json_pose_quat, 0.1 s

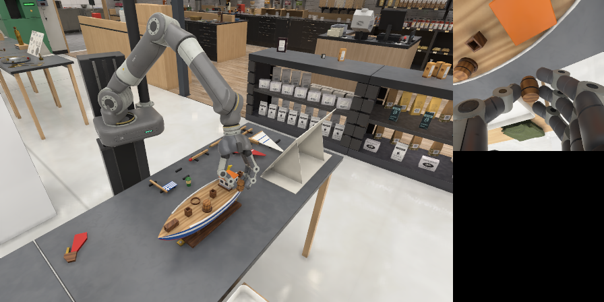R 680 246 192, 35 -4 -94, 25 97 5, 24, tips 0 -22 175, 30 20 177, 0 25 178, -30 18 177. Base. Camera 1262 -191 776, -71 46 -53, 54 84 1
{"arm": {"position": [0.680, 0.246, 0.192], "rotation": [0.178, 0.128, 0.976, 0.004], "gripper": 0.024, "thumb": [0.000, -0.022, 0.175], "index": [0.030, 0.020, 0.177], "middle": [0.000, 0.025, 0.178], "ring": [-0.030, 0.018, 0.177]}, "base": [0.000, 0.000, 0.000]}

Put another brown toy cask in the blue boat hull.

{"arm": {"position": [0.654, 0.202, 0.206], "rotation": [0.175, 0.096, 0.980, 0.006], "gripper": 0.009, "thumb": [0.000, -0.016, 0.174], "index": [0.030, 0.019, 0.177], "middle": [0.000, 0.016, 0.176]}}
